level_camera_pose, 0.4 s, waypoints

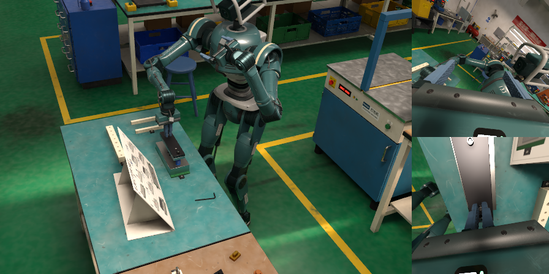R -139 1241 1730, 0 100 -1, -88 -1 -47, 9. L 59 759 1685, -56 11 82, 72 -41 55, 110. Base. Camera 1367, 2 59 81, 100 -4 0
R465810683500600499412499453009 L515690671444511582572459555110 B500500500

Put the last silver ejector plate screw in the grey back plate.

R465810683500600499408501538000
